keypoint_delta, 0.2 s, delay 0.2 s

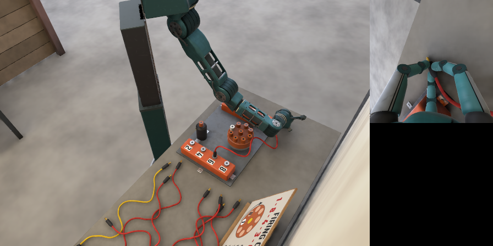R 426 1158 926, 35 83 43, -52 56 -65, 13, tips 0 -13 153, 8 5 148, -19 11 154. Base. Camera 1180, -6 77 64, 100 8 0

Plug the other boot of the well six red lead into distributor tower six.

R501502500493506492506492509t500508495i484490487m513493494 B500500500
